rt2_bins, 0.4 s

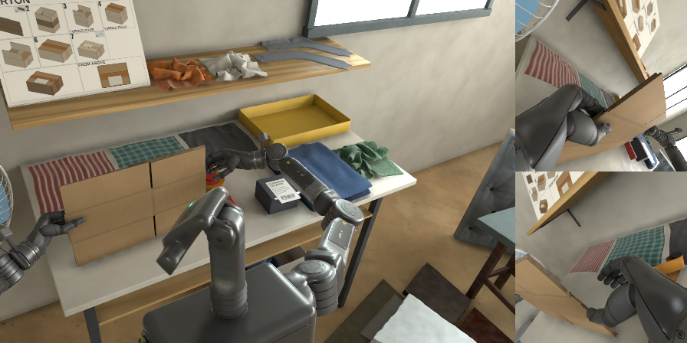R 631 -263 960, -10 93 -36, 99 11 0, 52, tips 15 13 125, 21 80 125, 4 80 125, -12 80 122, -28 83 109. L 586 153 965, -4 -100 0, -100 4 0, 2, tips 16 -36 124, 22 -53 126, 5 -53 125, -12 -52 122, -27 -50 109. Base. Camera -346 271 1805, 65 -48 -60, -53 -84 10

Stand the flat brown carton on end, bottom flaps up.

0 119 153 119 137 128 125 118 128 128 128 128 128 128 128 128 128 128 128 128 128 128 128 128 128 128 128 128 128 255 127 128 128 128 128 128 128 128 128 128 129 128 129 128 128 128 128 128
